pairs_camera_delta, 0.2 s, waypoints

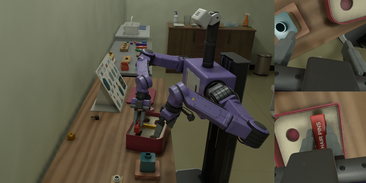R 6 160 1401, -13 99 3, -96 -13 23, 24. L 121 172 1253, -24 79 56, 64 -30 71, 94. Base. Camera 1617, 3 -92 -40

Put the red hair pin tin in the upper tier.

R: position x=+0 y=+9 z=+4 grip=-8 | L: position x=+0 y=+0 z=+0 | base forward=+0 left=+0 turn_left=+0.0
